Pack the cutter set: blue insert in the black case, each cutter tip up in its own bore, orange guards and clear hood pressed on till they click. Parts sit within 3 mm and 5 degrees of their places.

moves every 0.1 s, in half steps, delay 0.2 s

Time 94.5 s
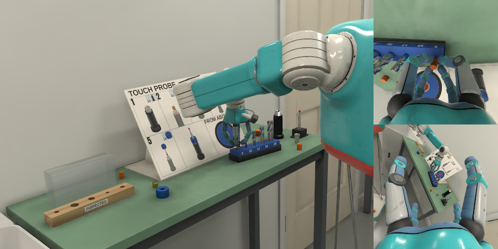C515 R668546575402518494496514599126t500427623i572500623m500572623r428500623e734585527 L534607585502599513480513403024t500518623i518500623m500480623r483500623e501552513

Lm500498500
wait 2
L502496499
L502494499
L502492499
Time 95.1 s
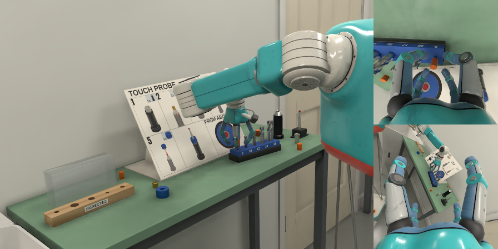C515 R668546575402518494496514599126t500427623i572500623m500572623r428500623e734585527 L534607585502599513480513403041t500527623i528500623m500472623r473500623e501552513

L499488498
L499478498
L496470495
L482466487500498500500
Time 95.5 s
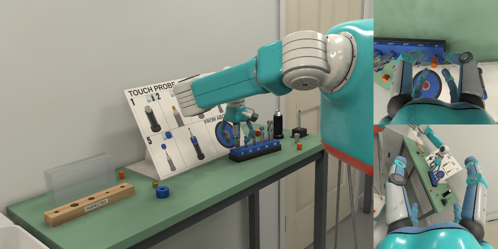C515 R668546575402518494496514599126t500427623i572500623m500572623r428500623e734585527 L534606585502599513480513403041t500527623i528500623m500472623r473500623e501551513

L463466476500496503500e470472478
L442466462500496503500e458472460
L424466453498496504500e453472448
L414470446497494505500
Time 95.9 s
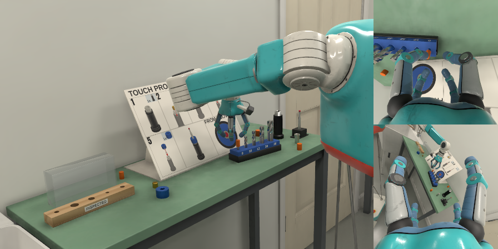C515 R668547575402518494496515599126t500427623i572500623m500572623r428500623e734585527 L528599582501599513482513403041t500527623i528500623m500472623r473500623e497547511

L410472444498494507500
L410474444498494507500
L410476444498494507500
L408478445497492505500
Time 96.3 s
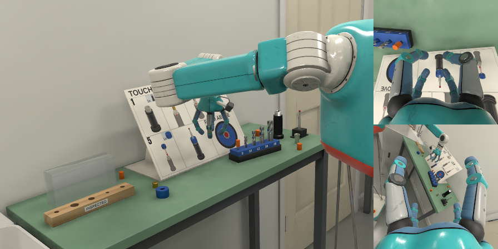C515 R668546575402518494496514599126t500427623i572500623m500572623r428500623e734585527 L509593570496599512485511402041t500527623i528500623m500472623r473500623e487541498

L406478447497492505500
L405480448498494507500
L406482450498494507500
L406482452498494507500
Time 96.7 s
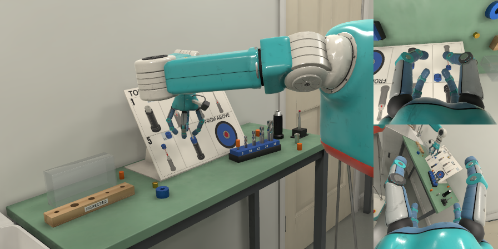C515 R668546575402518494496514599126t500427623i572500623m500572623r428500623e734585527 L489588558491599509490509401041t500527623i528500623m500472623r473500623e481534484

L404484454498492507500
L401486456497494505500
L400488465497494505500
L403494480497496505500
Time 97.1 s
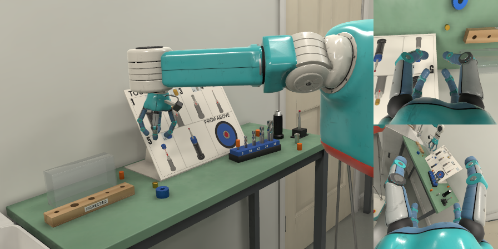C515 R668546575402518494496514599126t500427623i572500623m500572623r428500623e734585527 L469585548486599507495507400041t500527623i528500623m500472623r473500623e478528473

L403500500498496504500
L416510529
L432520549
L457538555
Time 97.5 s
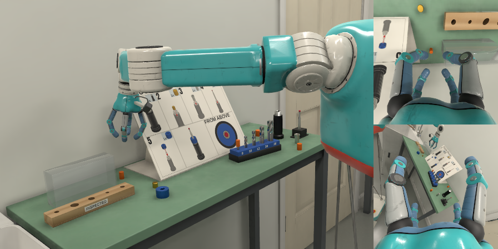C515 R668546575402518494496514599126t500427623i572500623m500572623r428500623e734585527 L447585545484599505498505400041t500527623i528500623m500472623r473500623e478528473

L479552550
L496556534
L507554518
L511556504
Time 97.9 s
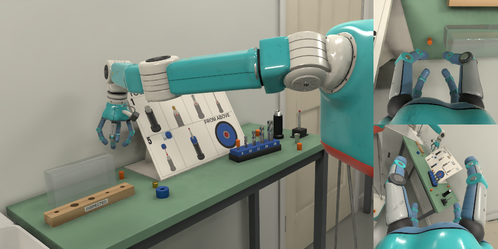C515 R668547575402518494497515599126t500427623i572500623m500572623r428500623e734585527 L439594556484599505498504400041t500527623i528500623m500472623r473500623e483536489

L513552497e502518496
L511546494
L509534493
L506518495
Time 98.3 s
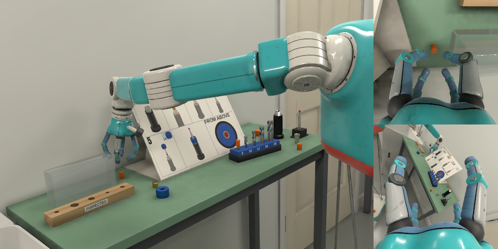C515 R668546575402518494496514599126t500427623i572500623m500572623r428500623e734585527 L441606557483599505497504400041t500527623i528500623m500472623r473500623e485541492

hold
hold
hold
L500504500t500495500i495500500m500505500r504500500
L498512501
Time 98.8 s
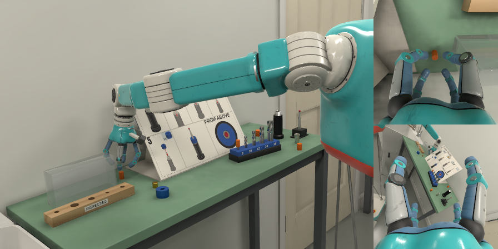C515 R668546575402518494496514599126t500427623i572500623m500572623r428500623e734585527 L442610556483598505497504400041t500527623i528500623m500472623r473500623e485543491

L497520500t500495500m500505500r504500500
L497524500t500495500i495500500m500505500r504500500
L497524500t500495500i495500500m500505500r504500500
L499518498t500495500i495500500m500505500r504500500
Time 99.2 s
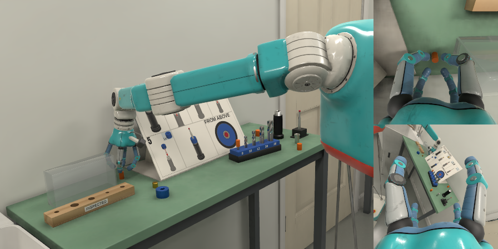C515 R668546575402518494496514599126t500427623i572500623m500572623r428500623e734585527 L442614557483599505497504400032t500522623i523500623m500477623r476500623e485545493

L500510500t500495500i495500500m500505500r504500500
L500504500t500495500i495500500m500505500r504500500
Lt500495500i495500500m500505500r505500500
Lt500495500i495500500m500506500r505500500
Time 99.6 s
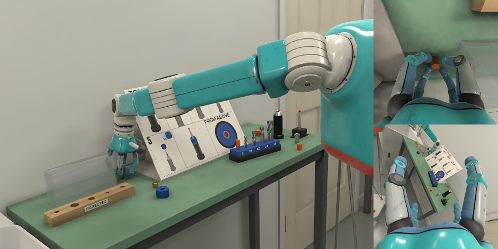C515 R668546575402518494496514599126t500427623i572500623m500572623r428500623e734585527 L441618557484599505497504400021t500516623i518500623m500482623r480500623e487547494

Lt500495500i495500500m500506500r505500500
Li495500500m500504500r505500500
Lt500500499i494500500m500501499r505500500
Lt500497499i497500499m500505498r502500499
Lt500488493i484500490m500519489r515500491
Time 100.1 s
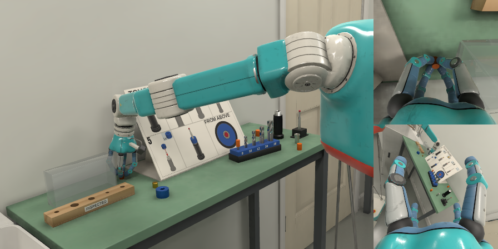C515 R668546575402518494496514599126t500427623i572500623m500572623r428500623e734585527 L441618557483599505497504400012t500512624i513500624m500486625r486500623e487547494

L499496498t500478487i472500479m500531479r527500480
L499484498t500473480i466500470m500537469r534500472
L498468501i467500471
L493456508t500476482i467500472m500537469r532500474
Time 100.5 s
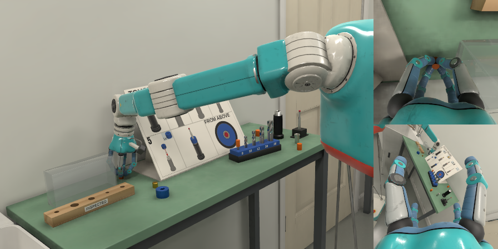C515 R668546575402518494496514599126t500427623i572500623m500572623r428500623e734585527 L441618557483599505497504400010t500510623i511500623m500488624r488500622e487547494

L487450513
L483444511
L483440504
L484432492
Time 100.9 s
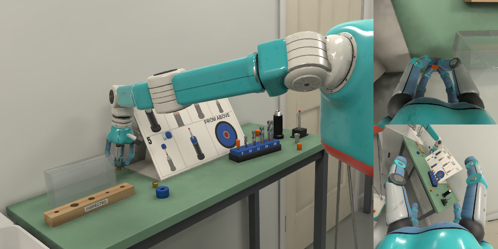C515 R668546575402518494496514599126t500427623i572500623m500572623r428500623e734585527 L440610558483598505497505400008t500509622i510500622m500487624r489500622e487544496

L491426479
L512426460
L537432447
L564444446e469452407
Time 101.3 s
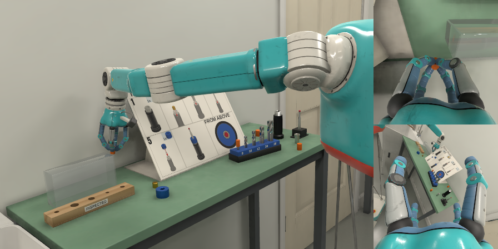C515 R668546575402518494496514599126t500427623i572500623m500572623r428500623e734585527 L437596558483598505497505400008t500509622i510500622m500487624r489500622e485537494

L589458455
L602474477
L607482499499500496500
L606496521
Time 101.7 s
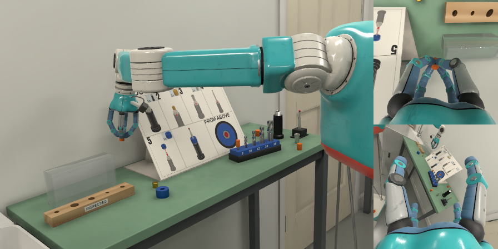C515 R668547575402518494496514599126t500427623i572500623m500572623r428500623e734586528 L449584547483598505498505400008t500509622i510500622m500487624r489500622e478528475

L604502537498500497500t500477483i468499473r531499475
L600508548498500497500i468499472r531499475
L595510555499500496500i468499472r531499475
L592512557499500496500i468499472r531499475
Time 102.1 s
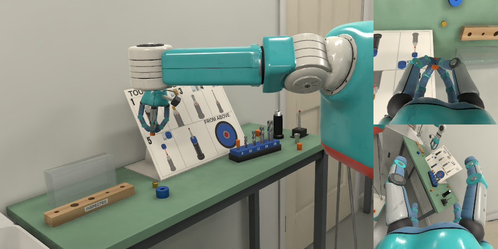C515 R668546575402518494496514599126t500427623i572500623m500572623r428500623e735586528 L472583551484599504498504400008t500509622i510500622m500487624r489500622e479528477

L593510556499502496500i468499472r531499475
L593508556i468499473r531498475
L594506553500500497500i468498473m500538468r531498475
L595504552500500497500i468498472r531498475
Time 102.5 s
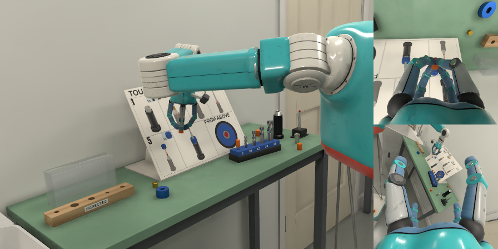C515 R668546575402518494496514599126t500427623i572500623m500572623r428500623e735586528 L492586564487599503497503400008t500509622i510500622m500487624r489500622e483535491

L597502551499500496500i468498472r531498475
L597502548i468498472r531498475
L597504545499500498500i468498473r531498475e556504568
L597506545499500498500i468498473r531498475e562504565
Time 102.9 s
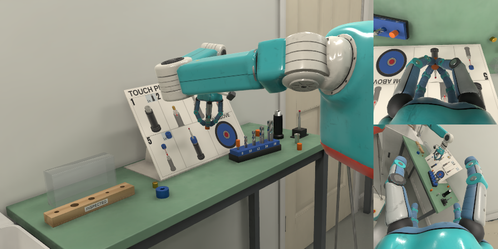C515 R668546575402518494497514599126t500427623i572500623m500572623r428500623e735586528 L513587576489599503497502400008t500509622i510500622m500487624r489500622e492540507

L595510545500500497500i468498473r531498475
L578520537i468498473r531498475
L558524528i468498472r531498475
L534528514i468498472r531498475
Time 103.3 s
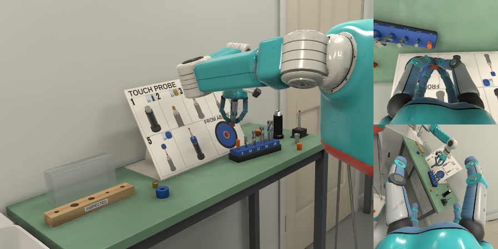C515 R668547575402518494496514599126t500427623i572500623m500572623r428500623e734585527 L533589586490599502497501400008t500509622i510500622m500487624r489500622e505541521

L514526504i468498472r531498475
L502516499i468498472r531497475
Li468497472m500538467r531497475
L500498497499502498500i468497472r531497475
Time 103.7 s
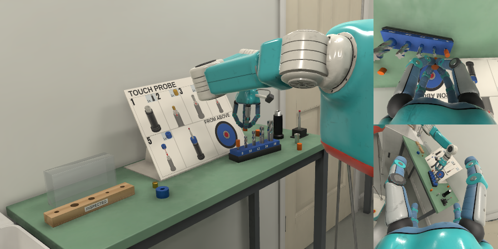C515 R668547575402518494496515599126t500427623i572500623m500572623r428500623e734585527 L542595590490600502497502400008t500509622i510500622m500487624r489500622e512544526

Li468497472r531497475
L500496497500500500500i468497472r531497475
Lt500478484i468497473r531497475
Li468497473r531497475
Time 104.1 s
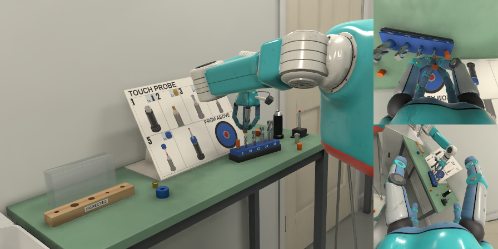C515 R668546575402518494496514599126t500427623i572500623m500572623r428500623e734585527 L542596590491600502496501400008t500509622i510500622m500487624r489500622e512545526

L500498500502500499500i468497473r531497475
L500502497506500495500i468497473r531497475
L501504494511500494500i468497473r531497476
L499506493511500494500i468497473r531497476
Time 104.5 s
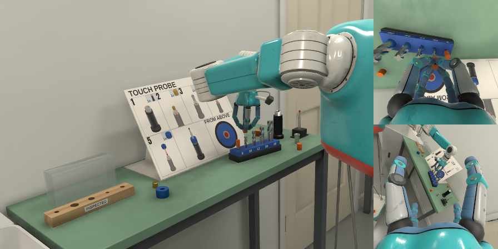C515 R668546575402518494496514599126t500427623i572500623m500572623r428500623e734585527 L542596590491600502497502400008t500509622i510500622m500487624r489500622e512545525

L499506496508500497500i468497473r531497475
L502506499503500498500i468497472r531497475
L500506500502500499500i468497472r531497475
L497506500i468497472r531497475
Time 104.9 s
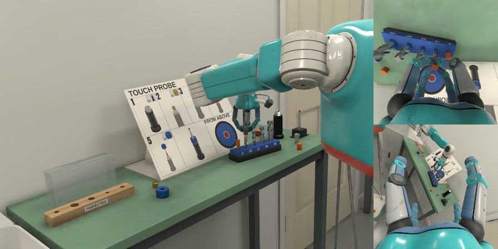C515 R668546575402518494496514599126t500427623i572500623m500572623r428500623e734585527 L542598590495599509497509400008t500509622i510500622m500487624r489500622e509547522

L497504500i468497472r531497475
L500504500i468497472m500538466r531497475
L502504499i468497472r531497475
L500502497i468497472r531496475
